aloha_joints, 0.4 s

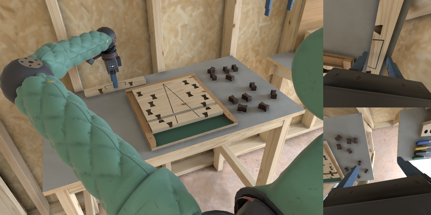R joints 134 64 -119 92 -72 101 -155, 743 -543 279, 0 0 -100, 0 -100 0, 110. L joints 106 24 -116 69 -69 78 122, 973 144 34, 0 0 -100, 99 -13 0, 55. Torso joints 525. Camera -42 360 641, 73 -32 -61, -44 -90 -6
[1.854, 0.420, -2.022, 1.206, -1.204, 1.358, 2.131, 0.50, 2.341, 1.116, -2.072, 1.606, -1.252, 1.758, -2.704, 1.00, 0.525]

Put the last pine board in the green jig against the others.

[1.840, 0.420, -2.029, 1.215, -1.220, 1.338, 2.141, 0.14, 2.342, 1.117, -2.072, 1.607, -1.252, 1.759, -2.704, 1.00, 0.525]
